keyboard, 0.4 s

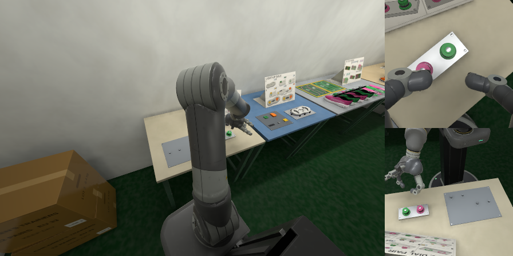R 277 612 655, 17 87 47, 94 0 -34, 40, tips 0 -33 158, 30 124 157, 0 31 160, -30 124 157. Camera 776, 0 70 72, 100 0 0

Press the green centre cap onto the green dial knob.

esc
